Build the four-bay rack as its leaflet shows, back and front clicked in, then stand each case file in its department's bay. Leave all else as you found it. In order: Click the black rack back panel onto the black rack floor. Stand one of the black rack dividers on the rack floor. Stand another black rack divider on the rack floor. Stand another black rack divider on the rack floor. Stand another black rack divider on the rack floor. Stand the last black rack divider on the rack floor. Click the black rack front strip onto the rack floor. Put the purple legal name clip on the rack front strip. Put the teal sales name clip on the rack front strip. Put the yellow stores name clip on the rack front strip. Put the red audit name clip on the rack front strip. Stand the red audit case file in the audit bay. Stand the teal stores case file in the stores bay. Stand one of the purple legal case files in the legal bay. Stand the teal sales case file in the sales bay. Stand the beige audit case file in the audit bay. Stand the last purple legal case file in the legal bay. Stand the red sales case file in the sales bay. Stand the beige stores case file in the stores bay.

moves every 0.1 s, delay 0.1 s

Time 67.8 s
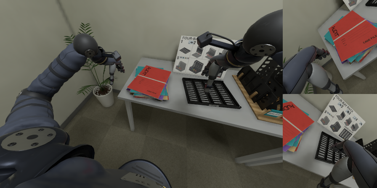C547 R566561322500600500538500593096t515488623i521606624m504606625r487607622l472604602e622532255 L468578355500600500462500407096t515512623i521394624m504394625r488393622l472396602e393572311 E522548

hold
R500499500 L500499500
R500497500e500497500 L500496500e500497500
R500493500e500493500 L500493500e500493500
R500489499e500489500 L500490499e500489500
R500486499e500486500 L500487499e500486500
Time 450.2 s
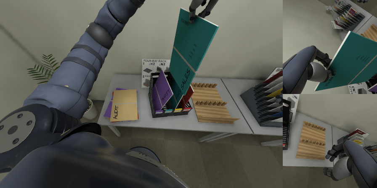C554 R637578292496600492549509587022t515528624i523565625m506565625r490540566l478539560e634551197 L551529355508590542401511495000t516462625i523446625m507447626r490457556l478459550e463539341 E526554

hold
L499499499
L499500499501502500500
L499501500501504500500
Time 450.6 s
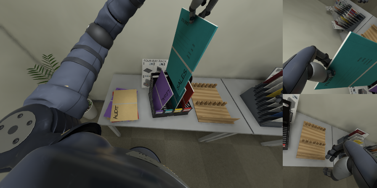C554 R637578292496600492549509587022t515528624i523565625m506565625r490540566l478539560e634551198 L551529355509590543401512495000t515462625i523446625m507447626r490457556l478459550e463539341 E526554

L499502500501504499500
L499502499502504499500e494502501
L499502499502504500500i498510496
L499504499502504500500
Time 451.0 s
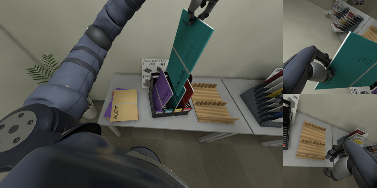C554 R637578292496600492549509587022t515528624i523565625m506565625r490540566l478539560e634551197 L551530355512589544401513502000t515462625i523446625m507447626r490457556l478459550e461541341 E526554

L500515501
L500526503500501500500
L499534504
L499538505
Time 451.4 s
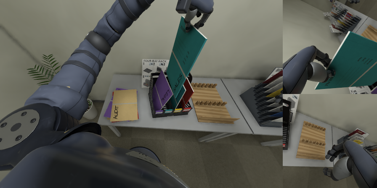C554 R637578292496600492549509587022t515528624i523565625m506565625r490540566l478539560e634551198 L551538357514588545401513505000t514461624i523446625m507446626r490457556l478459550e458545342 E526554

L499545504
L500545503
L500548502
L500549502
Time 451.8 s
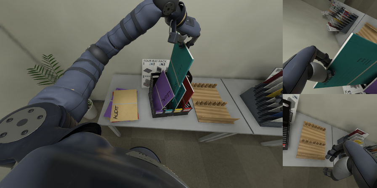C554 R637578292496600492549509587022t515528624i523565625m506565625r490540566l478539560e634551197 L551558358513588545401513505000t514461624i523446625m507446626r490457556l478459550e453557341 E526554

L499542506
L499531509
L499524511
L499521511
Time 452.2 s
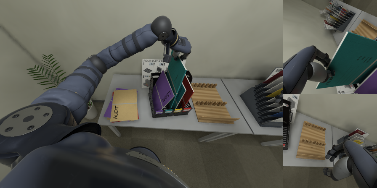C554 R637578292496600492549509587022t515528624i523565625m506565625r490540566l478539560e634551197 L551575361513588545401513505000t514461624i523446625m507446626r490457556l478459550e449568340 E526554

L500523507
L500527502
L500527499m498513493e494510497
L500525498
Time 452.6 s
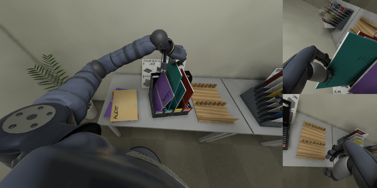C554 R637578292496600492549509587022t515528624i523565625m506565625r490540566l478539560e634551197 L550587364513589545401513505000t514461624i523446625m507446626r490457556l478459550e447574338 E526554

L500522497
L500519496m501512494
L500511497
hold
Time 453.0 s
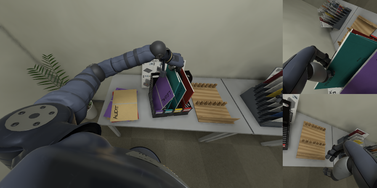C554 R637578292496600492549509587022t515528624i523565625m506565625r490540566l478539560e634551197 L551596363513589545401513505000t514461624i523445625m505446626r490457556l478459550e445578336 E526554

L500499499
hold
L500501499
L499510500500499500500
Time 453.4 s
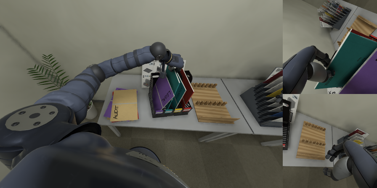C554 R637578292496600492549509587022t515528624i523565625m506565625r490540566l478539560e634551198 L551596363513588545401513505000t514461624i523446625m507446626r490457556l478459550e445578336 E526554

L498520500500498500500
L498526500t501474489m498513493
L499527499501499499500
L500522499
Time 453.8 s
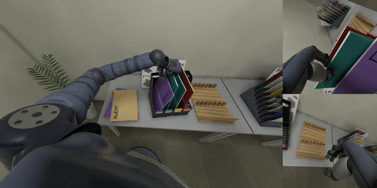C554 R637578292496600492549509587022t515528624i523565625m506565625r490540566l478539560e634551198 L550605363513588545401513503000t514461624i523446625m505446626r490457556l478459550e444582335 E526554

L500516499500500500500
L500512499m502512494
L500511499
L500510499
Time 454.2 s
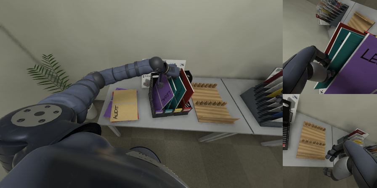C554 R637578292496600492549509587022t515528624i523565625m506565625r490540566l478539560e634551198 L550613363513588545401513502000t514461625i523446625m506446626r490457556l478459550e443586332 E526554

L500511499m498514492
L500512500
L500513500t501480492i498508497m498511494
L500509500t500493498i500503499m500504499
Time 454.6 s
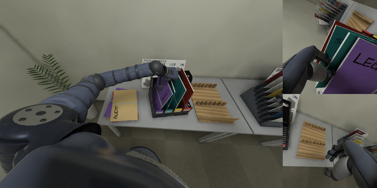C554 R637578292496600492549509587022t515528624i523565625m506565625r490540566l478539560e634551198 L551618363513588546401513502000t514461625i524446625m507446626r490457556l478459550e443589331 E526554

L499508498t501501500i500499500m501499500
Lt502503500i500498500m501498500
Lt503503500i500497500m501497499
Lt503505500i500496499m500496499
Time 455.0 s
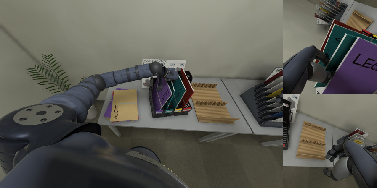C554 R637578292496600492549509587022t515528624i523565625m506565625r490540566l478539560e634551198 L551619363513588546401513502004t511462624i524443626m508443627r490457556l478459550e443589331 E526554

L499504499t504508501i500494500m500493499r500502503l500501503
Lt505508501i500496500m498495499r500501503
Lt506508501m498498500r500502506l501502506
Lt507506501r500501504l501501503
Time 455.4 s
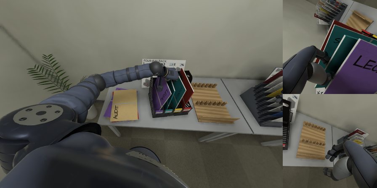C554 R637578292496600492549509587022t515528624i523565625m506565625r490540566l478539560e634551198 L551619363513588546401513503014t511467624i524438625m507437625r490458559l478460553e443589331 E526554

Lt508505501i500501500
Lt508504501m500501500r500500502l500500502
Lt508504501r500500502
Lt501499500
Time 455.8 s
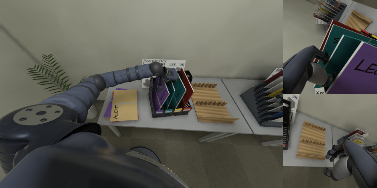C554 R637578292496600492549509587022t515528624i523565625m506565625r490540566l478539560e634551198 L551620363512588545401512503018t518471625i524439625m506438626r490459563l478461557e443589331 E526554

Lt497497500r500500502l500500502
Lt496496500r500500502
hold
Lr500501501l501500501
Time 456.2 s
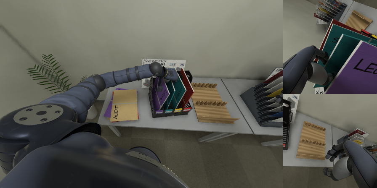C554 R637577292496600492549509587022t515528624i523565625m506565625r490540566l478539560e634551198 L551620363513588545401513502015t516469625i524439625m506438626r490459565l478461559e443590331 E526554

hold
L499495500
L499484500
L499473500t500506500i500494500m500494500
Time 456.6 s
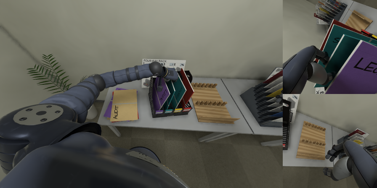C554 R637578292496600492549509587022t515528624i523565625m506565625r490540566l478539560e634551198 L551618363513588545401513502014t515468625i524439625m506438626r490460566l479461560e443589331 E526554

L495469501t500511500i500488500m500489500
L486471504500502500500t500511500
L469478509500505500500
L454487513499505500500
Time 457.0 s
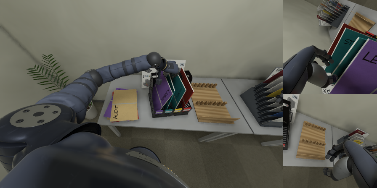C554 R637578292496600492549509587022t515528624i523565625m506565625r490540566l478539560e634551198 L546606364514588545401513505034t515478625i524428625m506428626r490460566l479461560e440584334 E526554

L448500516497500500500
L450514518495492501500
L456529519492483502500
L460539521490476503500
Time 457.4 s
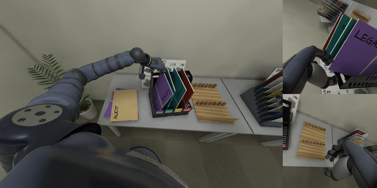C554 R637577292496600492549509587022t515528624i523565625m506565625r490540566l478539560e635551198 L525608371511590541401513498037t515479625i524427625m506428626r490460566l479461560e423580330 E526554

L460544522489472503500e485507489
L459545522490471502500
L459544522490472502500
L459543522490473502500
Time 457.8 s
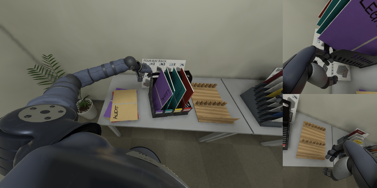C554 R637578292496600492549509587022t515528624i523565625m506565625r490540566l478539560e634551198 L506628380493596526410505457037t515479625i524427625m506427626r490460566l479461560e415583325 E526554

L461542521491474500500
L461542521491474498500
L460543521491473496500
L458544522492472495500
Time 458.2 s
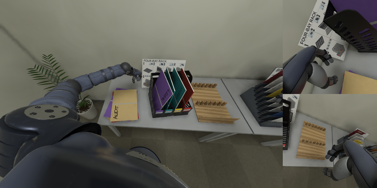C554 R637578292496600492549509587022t515528624i523565625m506565625r490540566l478539560e634551198 L488646390488599507435497424037t515479625i524427625m506427626r490460566l479461560e414588321 E526554

L457545522492472495500
L457545522492473495500
L461544520492475495500
L468542516494479496500
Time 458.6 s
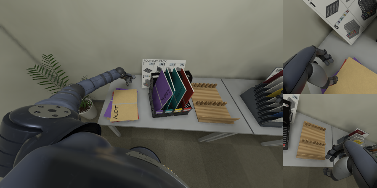C554 R637577292496600492549509587022t515528624i523565625m506565625r490540566l478539560e635551198 L470666399496599490470489405037t515479625i524427625m506427626r490460566l479461560e416594319 E526554

L479538511496486497500
L488533506498492499500
L495529503500496500500
L499523501
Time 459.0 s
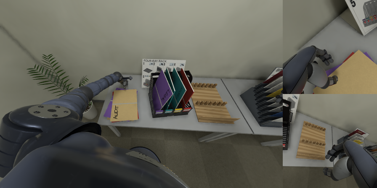C554 R637578292496600492549509587022t515528624i523565625m506565625r490540566l478539560e634551197 L461682402503599484489484402037t515479625i524427625m506427626r490460566l479461560e425599319 E526554

L500511501
L500502501
hold
hold
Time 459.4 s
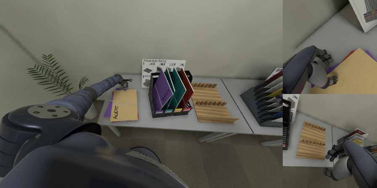C554 R637578292496600492549509587022t515528624i523565625m506565625r490540566l478539560e634551197 L461687403503599484489485402037t515479625i524427625m506427626r490460566l479461560e430601320 E526554

L500507500
L500514500
L501513497
L500508493
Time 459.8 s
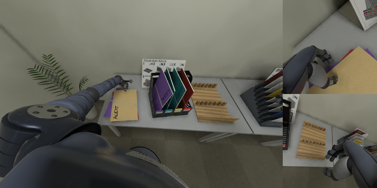C554 R637578292496600492549509587022t515528624i523565625m506565625r490540566l478539560e634551198 L461691402503599484489484402037t515479625i524427625m506427626r490460566l479461560e432602320 E526554

L500504489e489501496
L499501485
L498500477
L499501469
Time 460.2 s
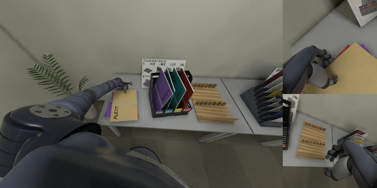C554 R637578292496600492549509587022t515528624i523565625m506565625r490540566l478539560e634551198 L461692397503599485489485402038t515479625i524426625m506427626r490460566l479461560e428603318 E526554

L499501465i500502500
L499500465m500500499
L499497471
L500493479499501500500t500495500i500501500m500505500
